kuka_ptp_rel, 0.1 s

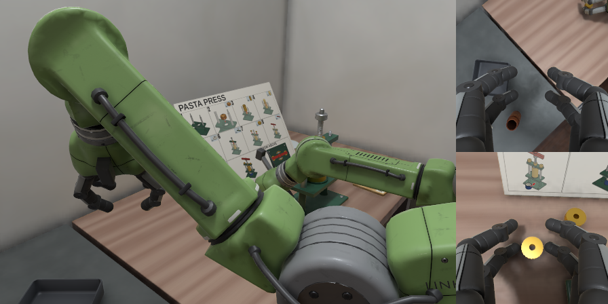R joints -8 -12 45 56 8 -53 113, 652 -141 28, 71 2 -70, 2 -100 0, 35, tips 19 -25 146, 18 25 146, -18 25 146, -18 -26 146. L joints 23 -3 60 77 145 155 157, 543 270 260, 38 -34 -86, -67 -74 0, 38, tips 18 27 147, 18 -27 146, -18 -27 146, -18 27 146. Torso joints 739. Base. Camera 113 515 522, 63 -67 -39, -73 -68 0

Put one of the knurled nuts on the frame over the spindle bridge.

R: PTP_REL {A1 0.01, A2 -0.06, A3 0.03, A4 0.05, A5 0.01, A6 -0.02, A7 -0.01}
R: GRIP(28.1)
R: SET_thumb({thumb_x 0.0, thumb_y 1.8, thumb_z 0.0})
L: GRIP(38.6)
